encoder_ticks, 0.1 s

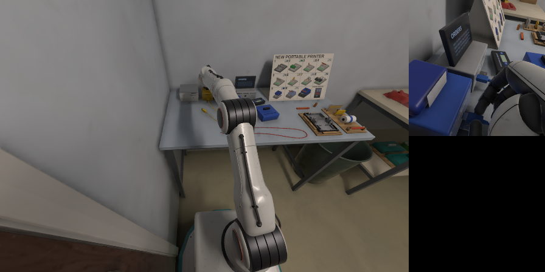R joints -8 45 58 -68 78 102, 871 -38 25, 44 -2 -90, -3 -100 1, 2, tips 24 50 154, 25 83 157, 10 64 90, -14 60 80, -31 59 73. Torso joints 346. Base. Camera 22 152 562, 68 -4 -73, -5 -100 0
1953,2563,2710,1272,2938,3212,2,24,50,154,25,83,157,10,64,90,-14,60,80,-31,59,73,346,0,0,2048

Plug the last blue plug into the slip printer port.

1954,2575,2689,1272,2943,3203,0,27,72,143,30,62,144,10,64,90,-14,60,80,-30,59,73,346,0,0,2048
